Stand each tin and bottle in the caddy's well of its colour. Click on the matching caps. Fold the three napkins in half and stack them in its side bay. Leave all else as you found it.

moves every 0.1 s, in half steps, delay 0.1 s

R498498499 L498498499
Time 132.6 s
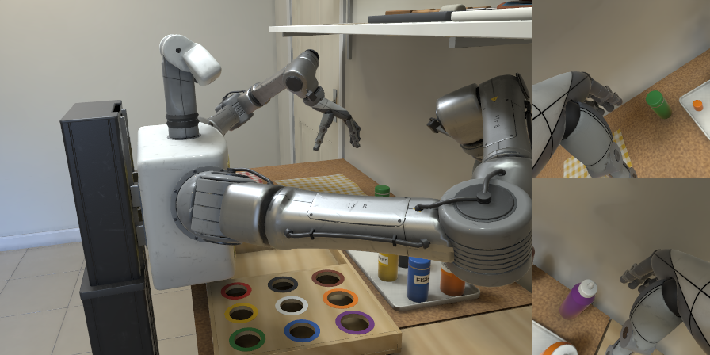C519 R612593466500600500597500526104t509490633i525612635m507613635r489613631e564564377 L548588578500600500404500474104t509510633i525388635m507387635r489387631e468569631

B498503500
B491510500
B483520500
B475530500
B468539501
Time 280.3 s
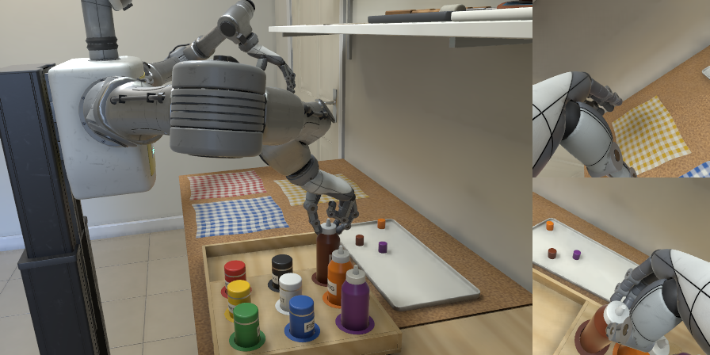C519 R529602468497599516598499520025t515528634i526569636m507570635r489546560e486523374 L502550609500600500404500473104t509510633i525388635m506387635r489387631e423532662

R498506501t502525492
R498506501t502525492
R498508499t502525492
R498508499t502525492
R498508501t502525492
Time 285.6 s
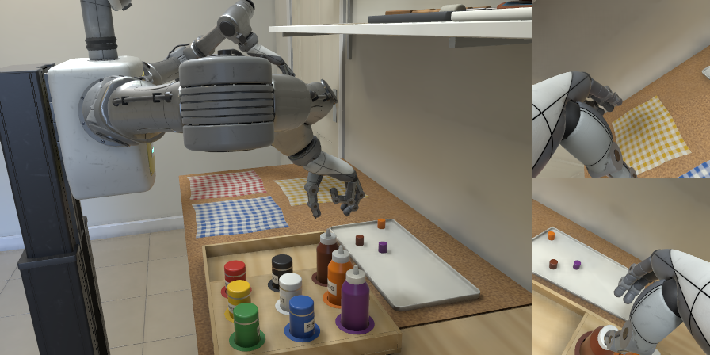C519 R531594473498599514598499521047t513519634i525582635m507582636r489544571e489522376 L502550609500600500404500473104t509510633i525388635m507387635r489387631e423532662

R536500581489496497500t501508499i500496500m500496499r500500498
R539506589489496497500t500502500i500498500m500498500r500499500
R539512591489496497500t500504500i500498500m500497499e589534603
R539524589489496497500t500498500m500500501r500500501e579532604
R538534585491496497500t500501500i500499500m500499500
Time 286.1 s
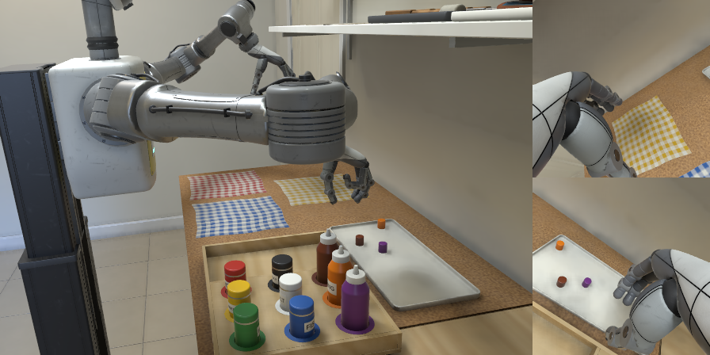C519 R542596495498600503597501525038t514525634i525579635m507578635r489543571e512532397 L502550610500600500404500473104t509510633i525388635m507387635r489387631e423532662

R536546579t500498500m500500501
R535552575t500499501
R533560569
R532566566i500499500
R528570559t500501500m500500499
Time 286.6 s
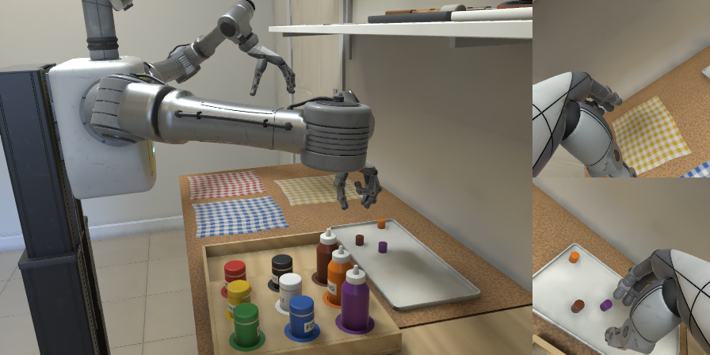C519 R551610515499600500597501526039t514523634i525578635m507578636r489544571e524542420 L502550610500600500404500473104t509510633i525388635m506387635r489387631e423532662

R523572550m500499499
R515572535
R510570520
R504558505
R499544498t500501500
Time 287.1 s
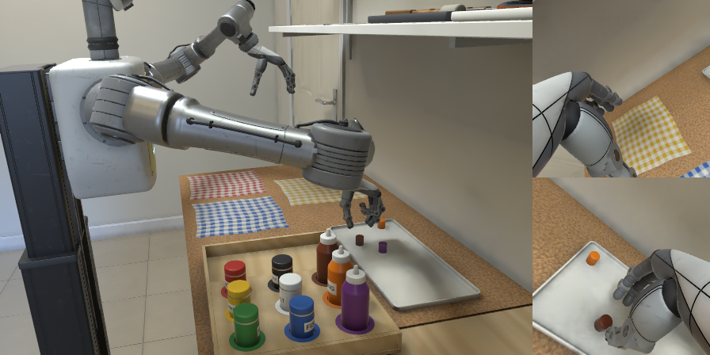C519 R556628526499600500597501526037t514524634i525577635m507577635r489544571e527554434 L502551610500600500404500473104t509510633i525388635m506387635r489387631e423532662

R499532496i500499500
R499528496
R499524498
R499520498
R499512496
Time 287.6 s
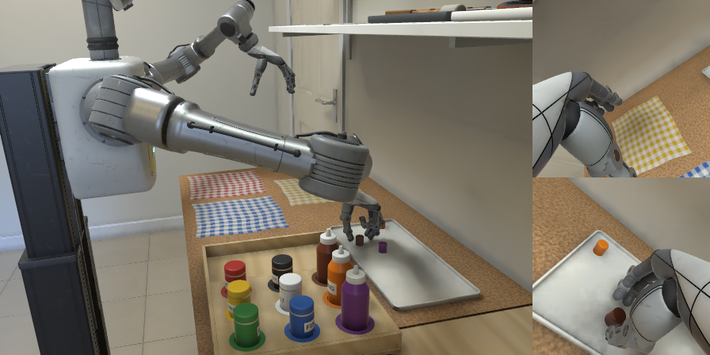C519 R557636526499600500597501526036t514525634i525576635m507577635r489544571e526560435 L502550610500600500404500473104t509510633i525388635m507387635r489387631e423532662

hold
hold
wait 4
R499498496
hold
hold
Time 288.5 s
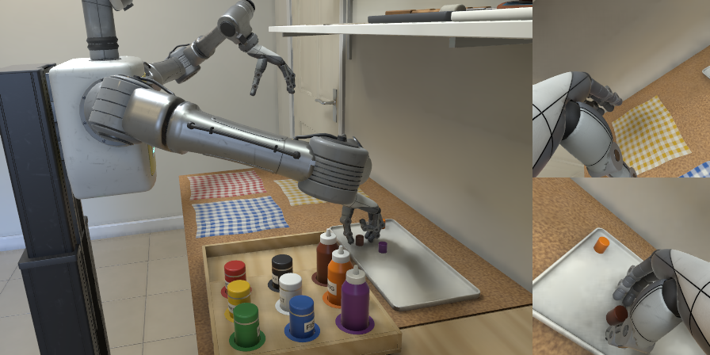C519 R557637526500600500597500526036t514525634i525576635m507577635r489544571e526561435 L502550610500600500404500473104t509510633i525388635m506387635r489387631e423532662

hold
Rt501504500i500498500m500497500
Rt501505500i500496500m500496500
Rt501505500m500496500
Rt501505500i500496500m500496500
Rt501504500i500496500m500496500
Rt501504500i500496500m500496500
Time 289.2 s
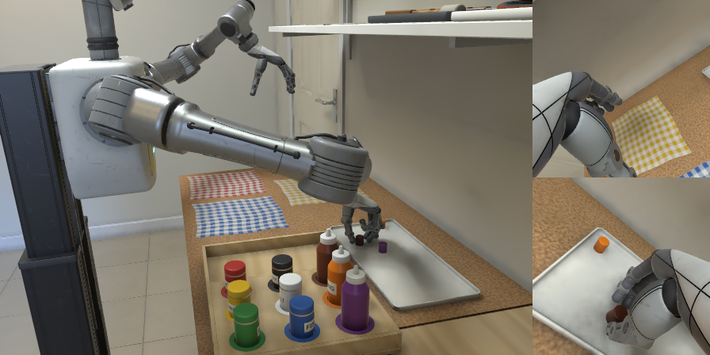C519 R557637526500600500597500526026t515530634i525572635m507573635r489544571e525561435 L502550610500600500404500473104t509510633i525388635m506387635r489387631e423532662

Rt501504500i500496500m500496500
Rt501504500i500496500m500496500
Rt501504500i500496500m500496500
Rt500501500i500501500m500499500
Rt501511497i499496499m500496498r500500499
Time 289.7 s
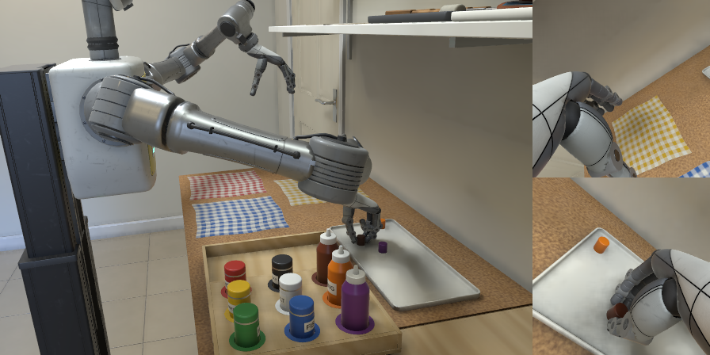C519 R557637526500600500597500526016t516535635i526567635m507567635r489544571e526561435 L502550610500600500404500473104t509510633i525388635m506387635r489387631e423532662

Rt502522492i499491497m499491496r500500497
Rt503528488i498486495m499487494
Rt503526489r500500497
Rt502524490i497486495m500486494r500500497
Rt502524491r500500497
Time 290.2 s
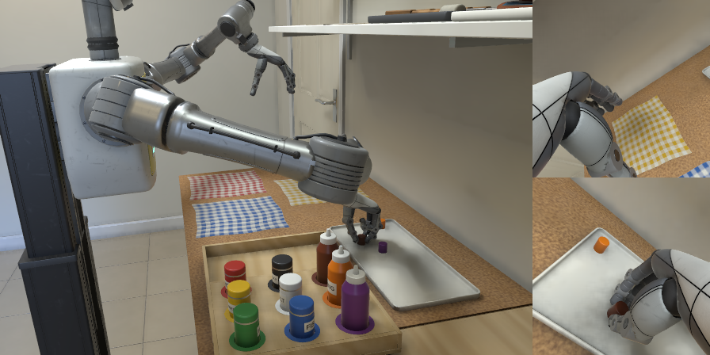C519 R557637526500600500597500526011t517539633i526566635m506567635r489544568e525561435 L502550610500600500404500473104t509510633i525388635m506387635r489387631e423532662

Rt502524491r500500497
Rt502524490r500501497
Rt502524490r500501497
R499492498t502524490r500501497
R499482498t502524490
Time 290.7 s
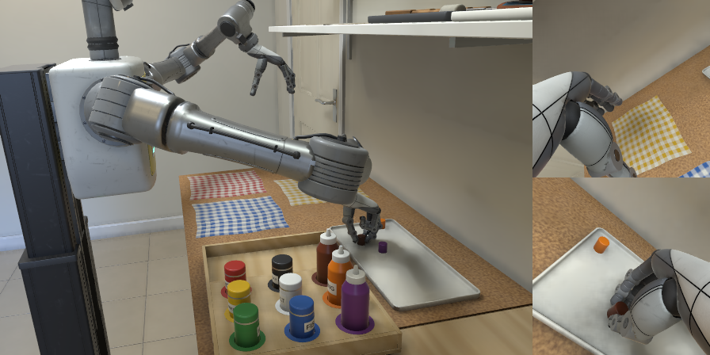C519 R557637526500600500597500526012t517539634i525566635m506567635r489545563e525561435 L502550610500600500404500473104t509510633i525388635m507387635r489387631e423532662

R499462498t502524490r500501498
R497444497t501524490
R493428492t501524490r499502499
R490416480t501524490
R483414465t501524490
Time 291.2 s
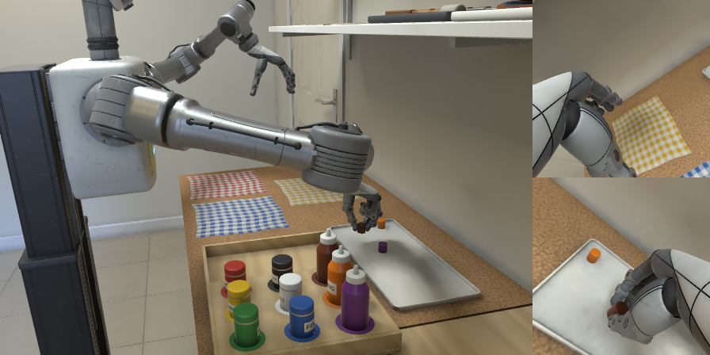C519 R556627525500600500597500526011t517539634i525566635m506566635r489546560e527554433 L502551610500600500404500473104t509510633i525388635m507387635r489387631e423532662

R474422447500502500500t501524490
R466428435500506500500t501524490
R462434428t501524490
R461438424499504502500t501524490e474460433
R462440420499506502500t501524490e468460428
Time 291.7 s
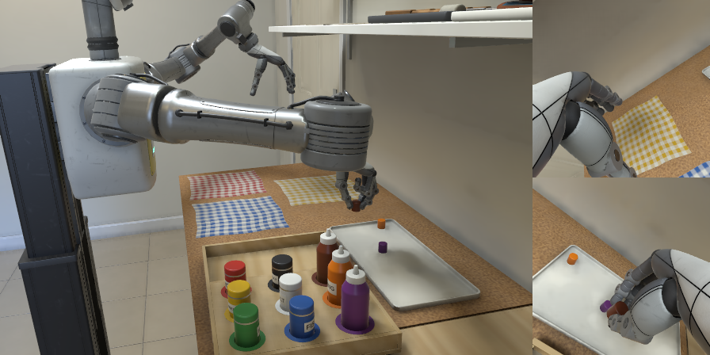C519 R550607512501600501597499524011t517539634i525566635m506566635r488547560e524541419 L502550610500600500404500473104t509510633i525388635m506387635r489387631e423532662

R459446418t501524490e464462427
R456452415498504501500t500524490e454460422
R455464411t500524490e446458422
R452474408t500524490e436460419
R455486411t500524490
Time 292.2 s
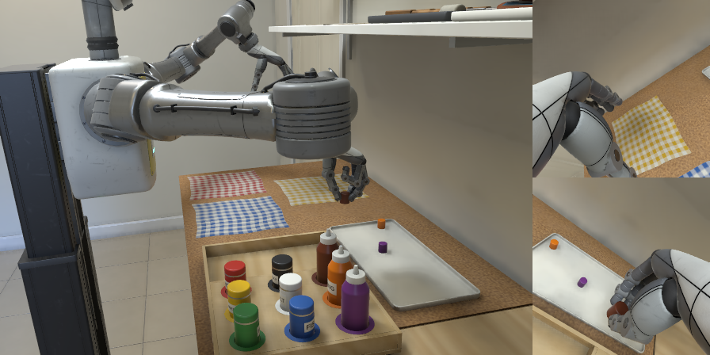C519 R538593488501600501598499520011t517539634i525566635m506566635r488547560e509528394 L502551610500600500404500473104t509510633i525388635m507387635r489387631e423532662

R457494417t500524490
R462504428t500524490
R471506446t500524490i498485495
R482514466t500524491
R491520484t500524491
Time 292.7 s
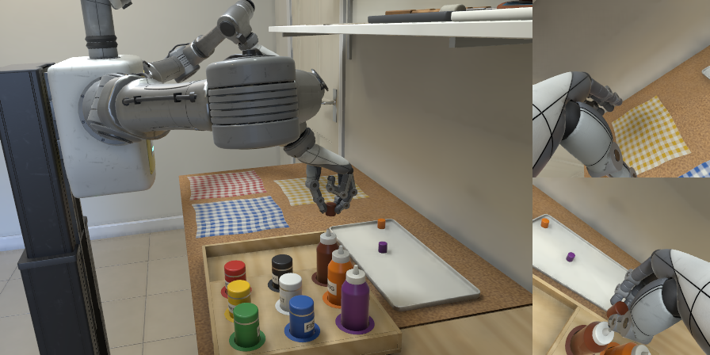C519 R529593471501600500598499520011t517539634i526566635m506566635r488547560e495522381 L502550609500600500404500473104t509510633i525388635m507387635r489387631e422532662

R496516493t500524490i497486495
R498508499t500524490i497487495
R498500499t500524490
R498498499t500524490
Rt500524490
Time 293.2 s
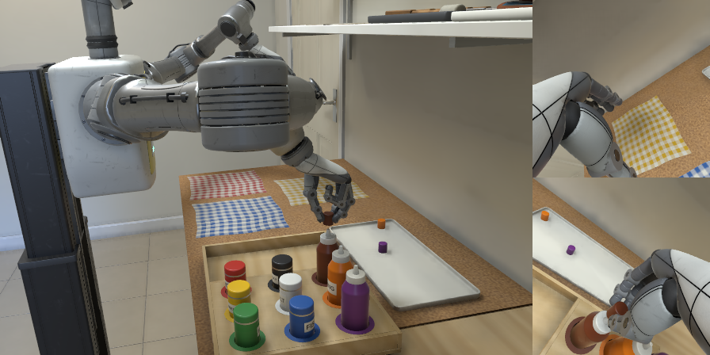C519 R528596469500600500598500520011t517538634i527565635m507566635r488547560e493523379 L502550609500600500404500473104t509510633i525388635m507387635r489387631e423532662

R498500499501502496500t500524490
R496502499499502488500t500524490
R493504498499500482500t500524490
R494506500498498480500t500524490e504530501
R496504499499500482500t500524490e498562494
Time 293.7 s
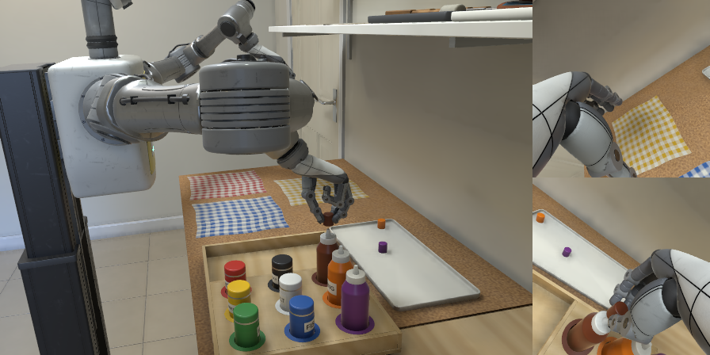C519 R528597468507600500598493519011t517538634i527565635m507566635r488547560e493524379 L502550609500600500404500473104t509510633i525388635m507387635r489387631e423532662

R495506497t500524490
R497506497t500524490
R498506499t499524490
R498506501t499524490i497486495
R498506501t499524490
